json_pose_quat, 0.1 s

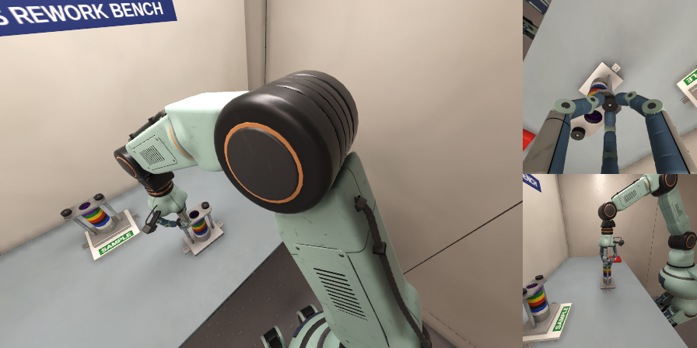R 426 267 1016, 0 1 -100, 86 50 1, 19, tips 0 -17 146, 15 8 147, -15 9 146. Base. Camera 47 175 1515, 64 -31 -70, -43 -90 0
{"arm": {"position": [0.426, 0.267, 1.016], "rotation": [0.001, 0.499, 0.867, 0.003], "gripper": 0.019, "thumb": [0.000, -0.017, 0.146], "index": [0.015, 0.008, 0.147], "middle": [-0.015, 0.009, 0.146]}, "base": [0.000, 0.000, 0.000]}

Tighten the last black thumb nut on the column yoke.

{"arm": {"position": [0.426, 0.267, 1.017], "rotation": [0.001, 0.618, 0.786, 0.006], "gripper": 0.004, "thumb": [0.000, -0.008, 0.142], "index": [0.002, 0.002, 0.141], "middle": [-0.005, 0.001, 0.140]}}
